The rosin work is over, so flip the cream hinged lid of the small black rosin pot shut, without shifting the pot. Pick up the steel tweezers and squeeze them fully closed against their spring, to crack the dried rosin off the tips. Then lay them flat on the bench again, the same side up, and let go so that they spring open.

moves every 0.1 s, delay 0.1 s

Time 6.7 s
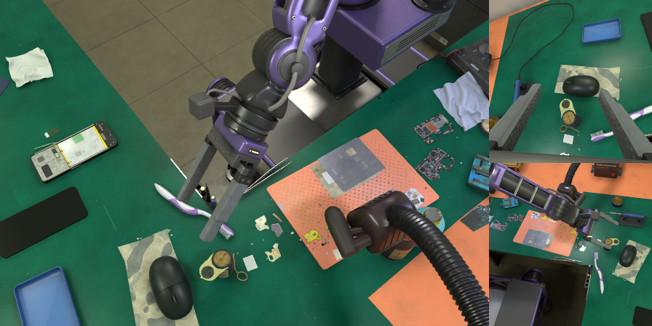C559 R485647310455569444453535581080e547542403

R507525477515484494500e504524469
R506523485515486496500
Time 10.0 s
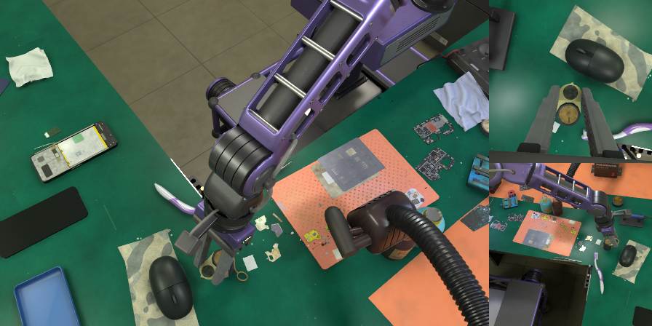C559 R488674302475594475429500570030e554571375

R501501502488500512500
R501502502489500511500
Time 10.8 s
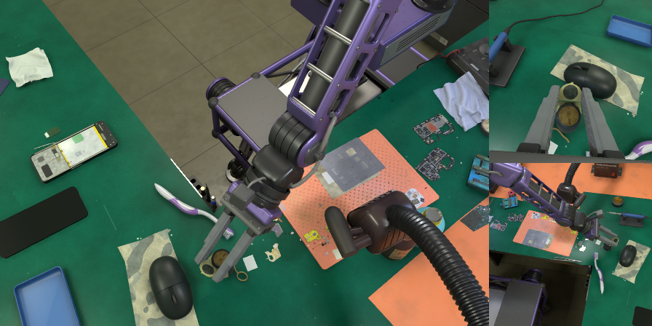C559 R488672302445563445429500570030e553561381

R502504503489500511500
R502505503489500511500e506518487
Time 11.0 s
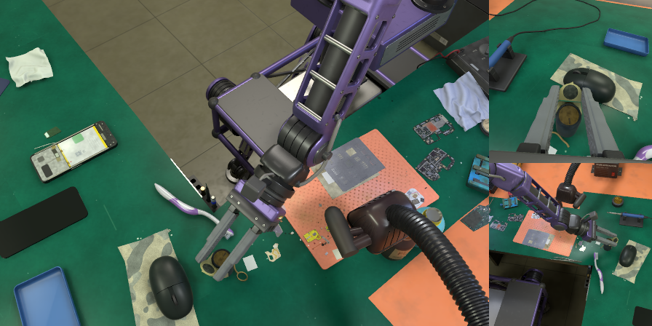C559 R488671302440552439429500570030e551563381

R502505503490500511500e508522485
R502505503490500511500e507524484
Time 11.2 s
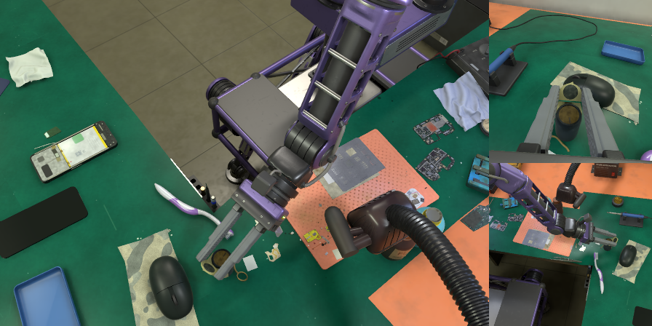C559 R488671302436540434428500570030e553566378

R501505503490500511500
R501504503491500510500
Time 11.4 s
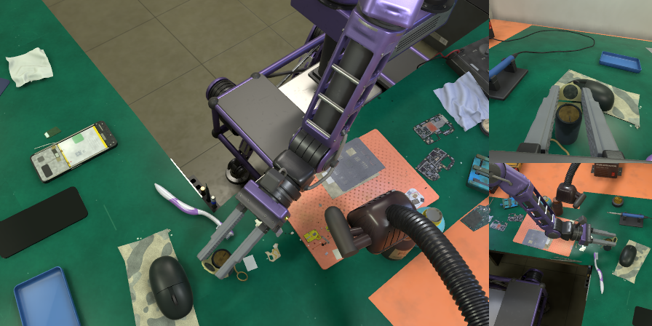C559 R488671302433528431428500570030e554571375

R501504502492501508500
R501503502493501507500
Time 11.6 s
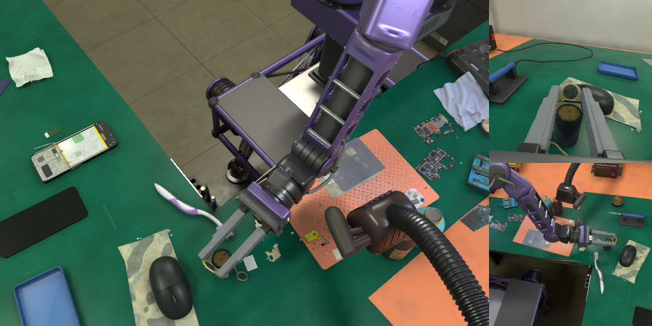C559 R489670303431517429428500570030e556577372

R501502502496500505500
hold
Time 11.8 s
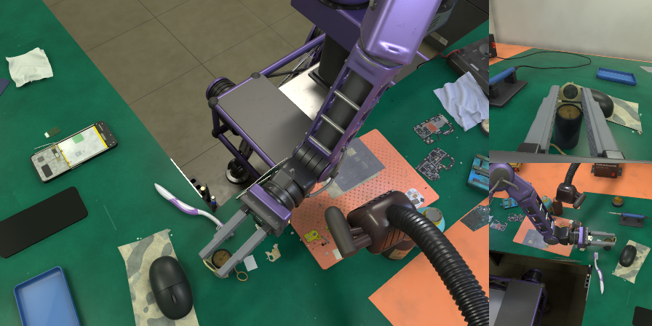C559 R489670303430509429429500570030e557581370

hold
hold
R500502501500500499510
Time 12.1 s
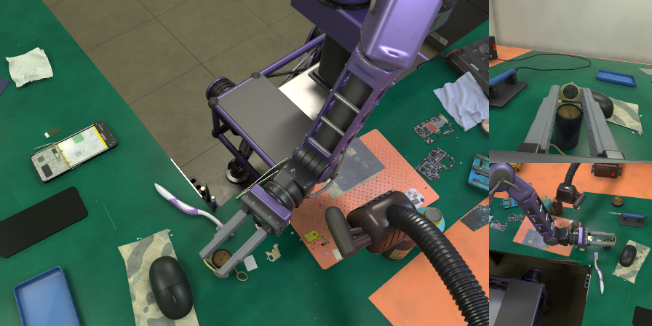C559 R489670303430508429429500570030e557582369

R500500500501500499508
R498493498505500496500
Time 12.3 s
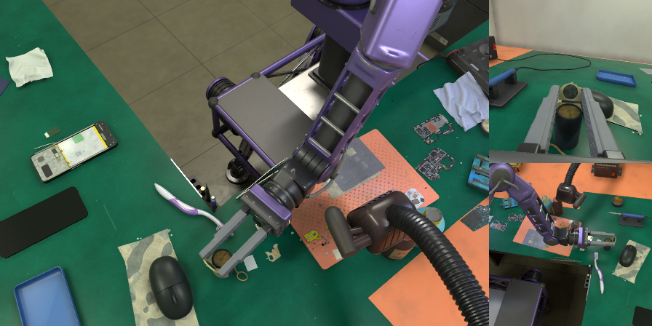C559 R489671303430508429429500570037e557583369

R496487497508501492500
R492483497511501488500
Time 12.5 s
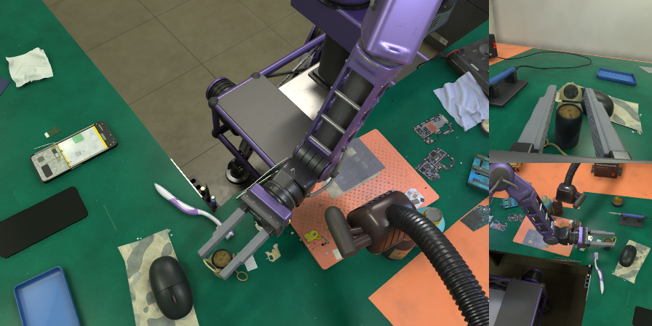C559 R489669302431512429428500570038e557579370

R488484497513500486500
R484489501514500486500
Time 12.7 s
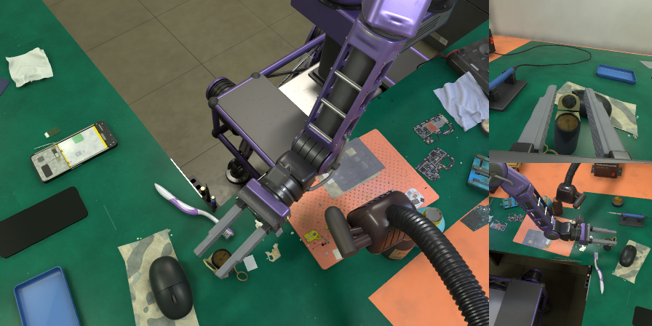C559 R487666302431523431429500571038e555571375

R483498505514500486500
R487504505513499486500
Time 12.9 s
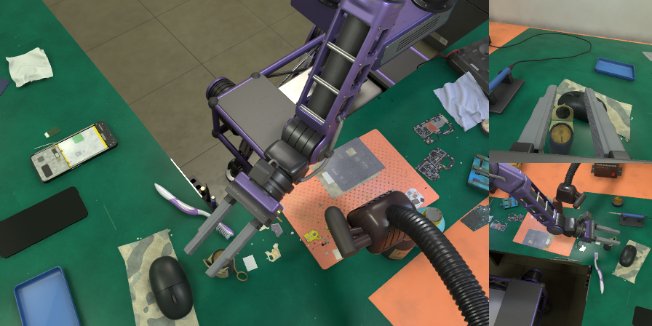C559 R484663302435537434429500571038e552563380

R492508503513499486500
R498509502514500486500
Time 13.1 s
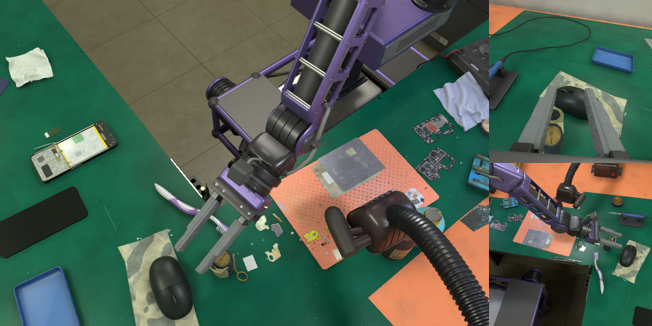C559 R481664303439550438429500570038e548559384

R502507503513500487500
R508504506508500491500
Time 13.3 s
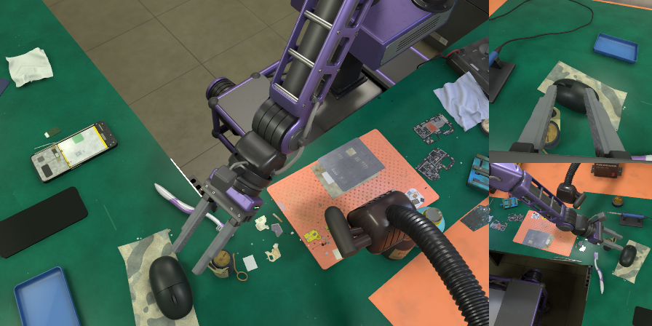C559 R480666303445562444429500570038e548558385

R511501510504500496500
R511501511
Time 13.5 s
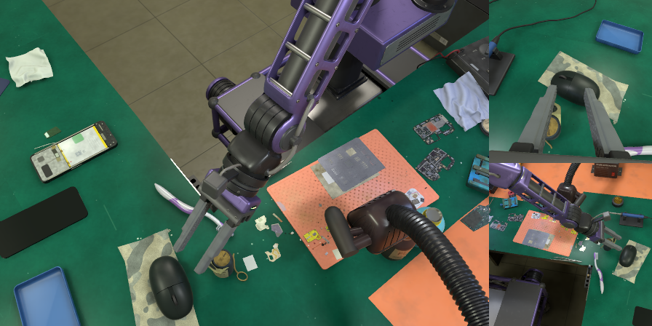C559 R481666304450570449429500570038e550557385

R510504510
R509507509
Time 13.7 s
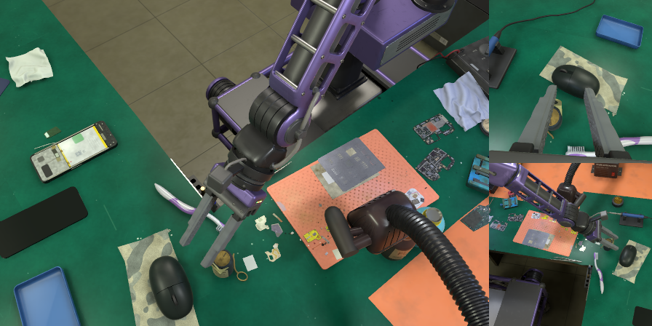C559 R483666307450570449429500570038e551556386

R507508508
R506507506
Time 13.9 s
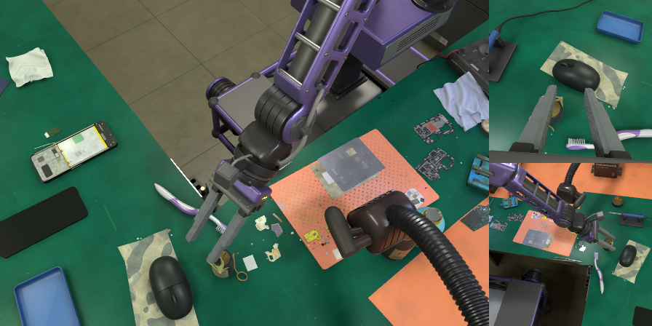C559 R486667309451571450429500570038e551555387

R504508504
R503509502
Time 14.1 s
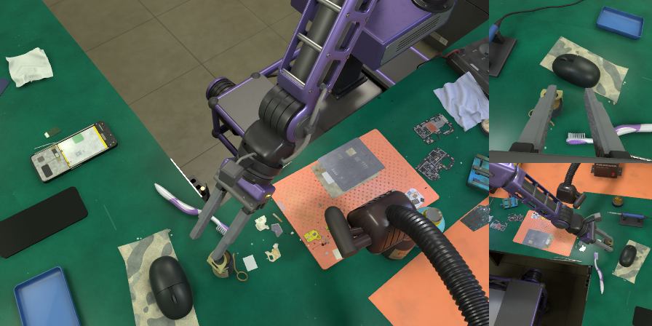C559 R487669310450571450429500570038e551555387

R502510501
R501507501
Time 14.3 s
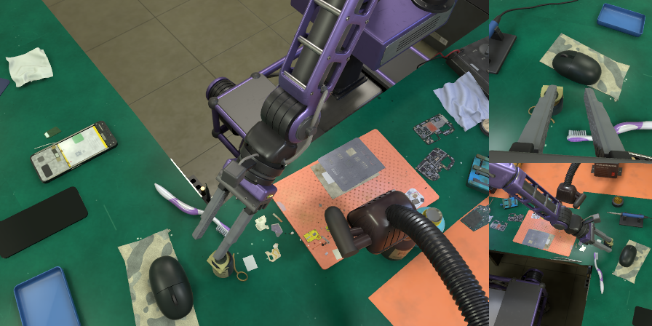C559 R487671311450571450429500570038e550555387

hold
hold
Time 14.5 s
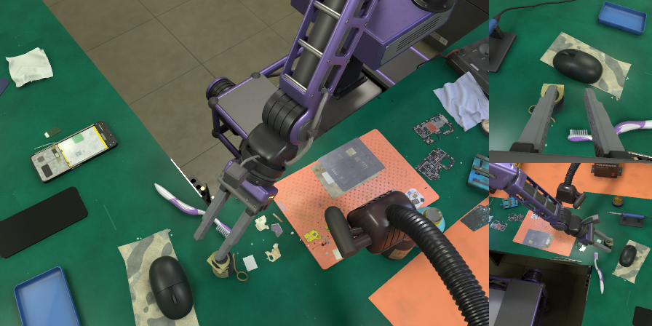C559 R488671311450570449429500570038e550556386

hold
R502498503e509499501
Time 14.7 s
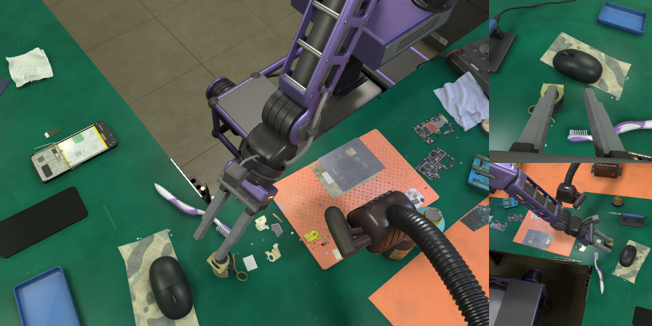C559 R488671311450570449429501570038e549556386

R505492508501501500500e513494505
R510487517501502500500e514486512
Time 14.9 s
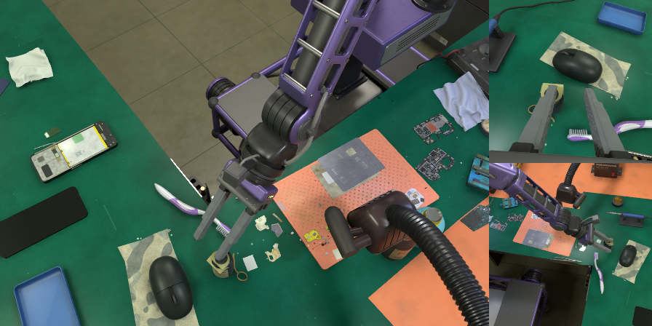C559 R488671311450571449429500570038e550555387

R515486527500502500500e514480518
R523490537500502500500
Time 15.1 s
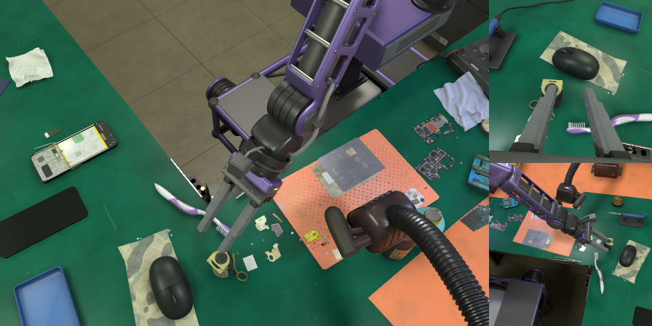C559 R490668315450571450430500571038e553553389

R526495543500503500500
R527501545500503500500
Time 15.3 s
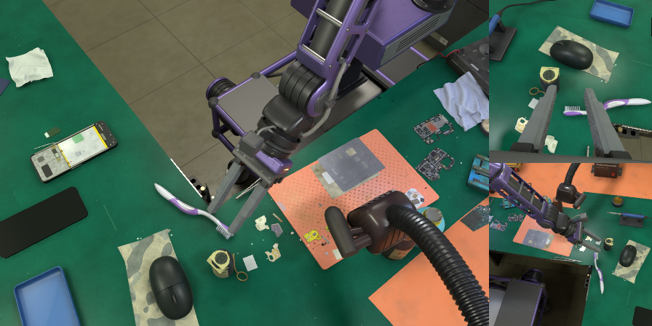C559 R495666323449571451431500572038e556548394

R526506545501503500500
R524510541501503500500
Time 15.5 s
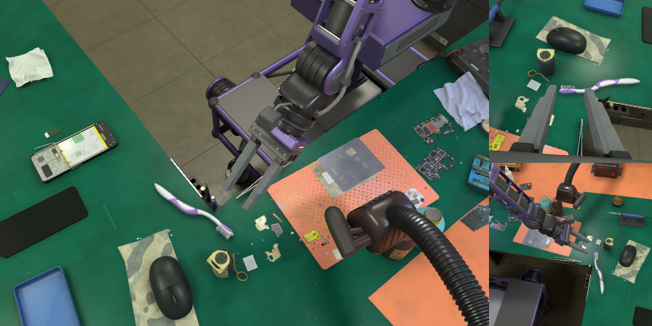C559 R500666332448570452432500574038e558544399

R521513535
R515515526500502500500e506503496
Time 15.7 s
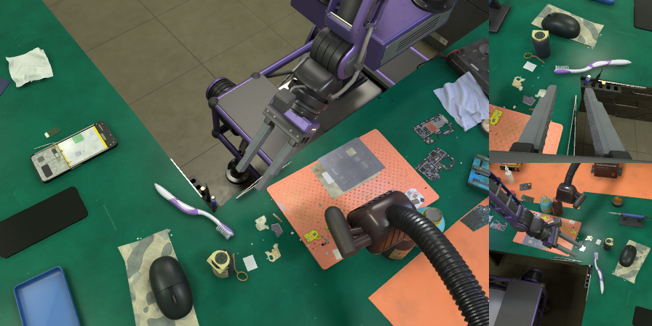C559 R506668342447571453434500575038e559542402

R510515517500502500500
R506513508
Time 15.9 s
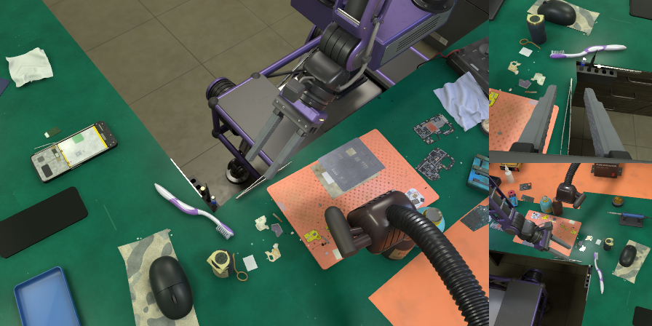C559 R509671348446570454435500576038e560542401

R502509504
R501505501
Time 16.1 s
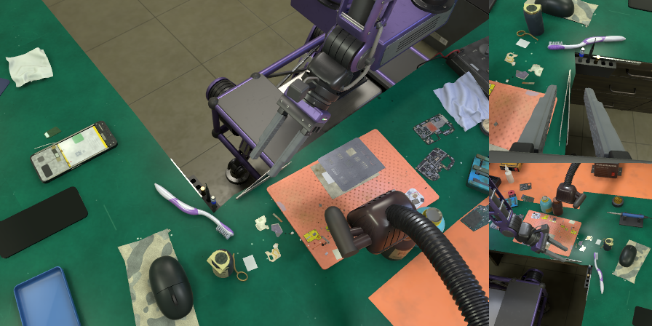C559 R511674350446571454435500576038e561544399

R500502500
hold
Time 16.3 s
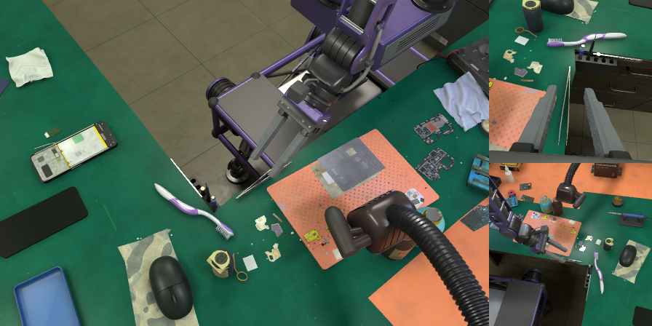C559 R511675350446571454435500576038e561545398

hold
R498504497500501500482
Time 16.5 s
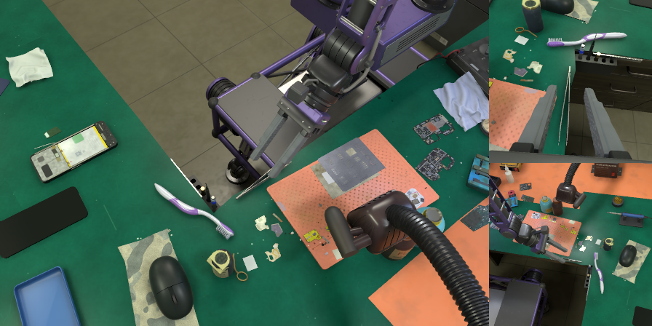C559 R511675350446571454435500576038e561545398

R496509495
R496513494
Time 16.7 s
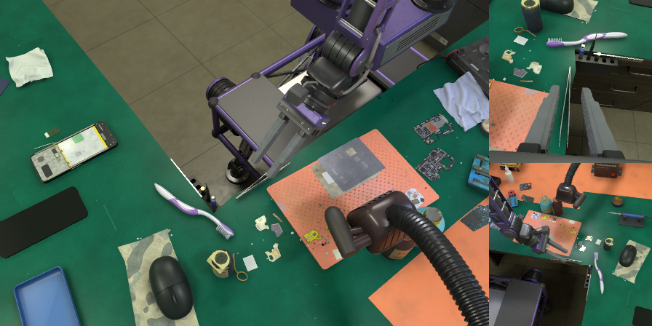C559 R510676349446571455436500577023e561546397

R497514495
R498513496
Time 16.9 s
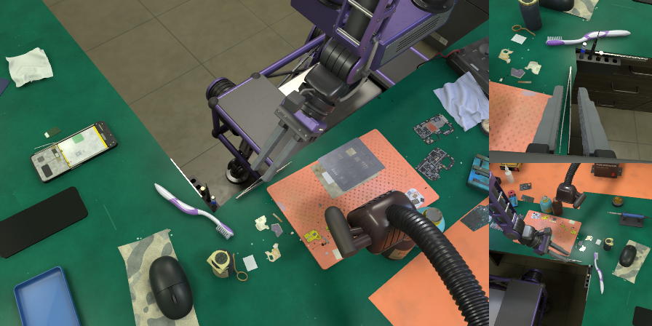C559 R509679348445571455436500577020e560548394

R499511499
R499508500
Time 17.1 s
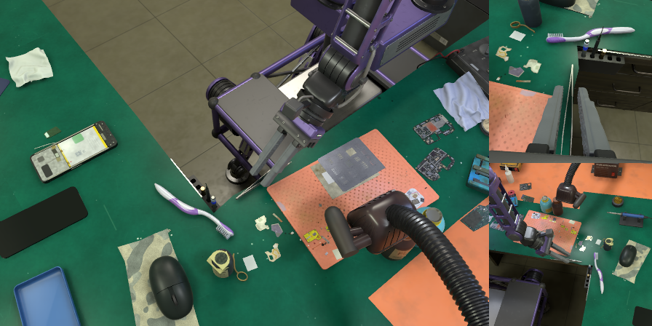C559 R509682348446571455436500577020e559550391

R500505499
hold
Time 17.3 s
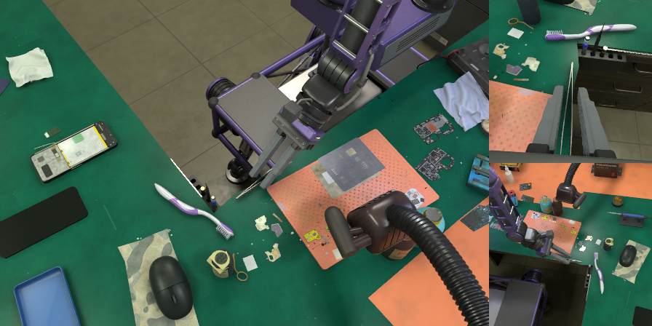C559 R509684348445571455436500577020e558552390

R500500500
hold
hold
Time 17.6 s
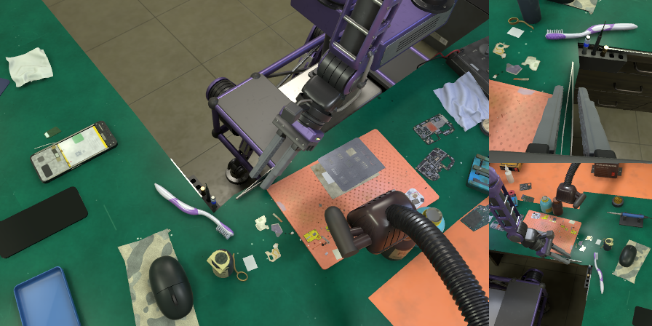C559 R509684348446571455436500577020e558552389

R500500500500500500488
hold
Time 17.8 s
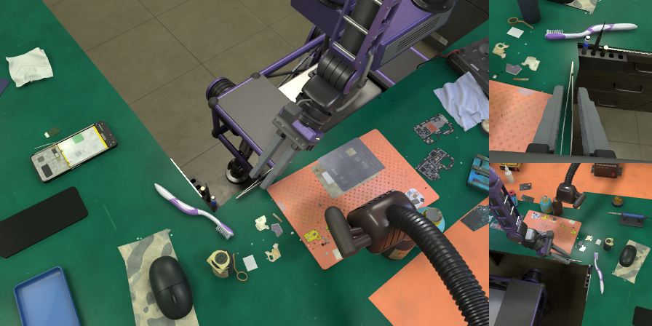C559 R509684348446571455436500577020e558552389

hold
R500500500500500500497
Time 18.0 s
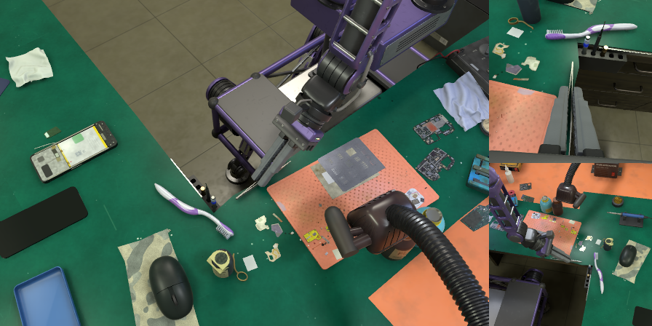C559 R509684348446571455436500577006e558552389

hold
R500500500500500500505
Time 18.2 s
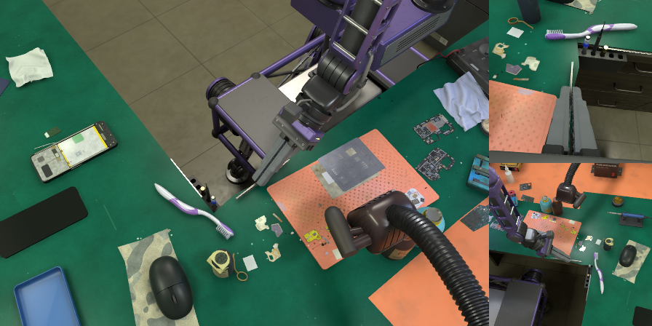C559 R509684348446571455436500577002e558552389

hold
R500495500
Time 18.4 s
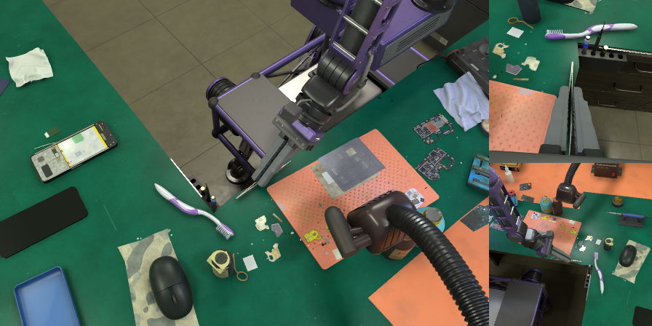C559 R509684348446571455436500577006e558552389

R500489500
R500481500
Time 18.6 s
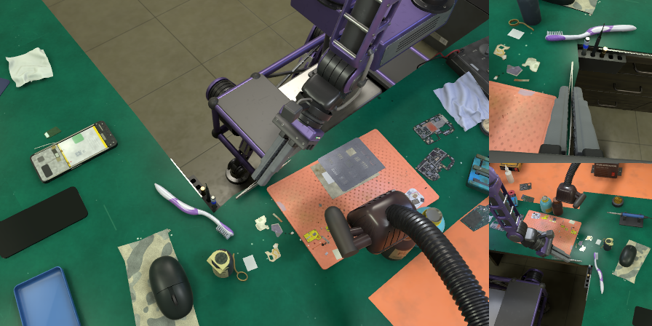C559 R509682348446571455436500577006e558552390

R500475500
R500474501
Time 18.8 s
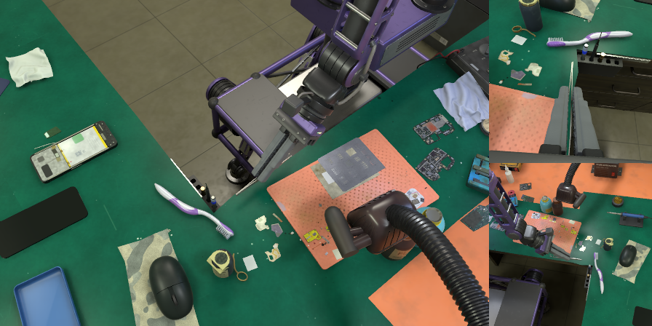C559 R509678347446571455436500577006e559549393

R501476501e509483522
R500482500
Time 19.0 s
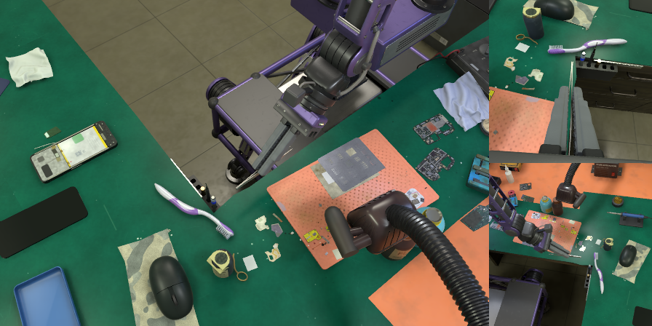C559 R509672348446571455436500577006e560544399

R500489499
R500495500
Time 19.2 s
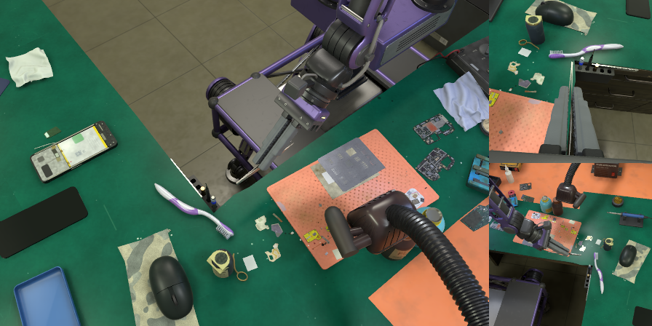C559 R509668348446571455436500577006e562541403

R500498500
hold
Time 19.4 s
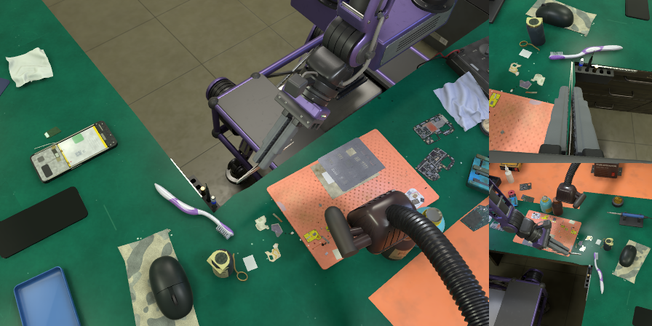C559 R509668348446571455436500577006e562541404

hold
hold
R500500500500501500495
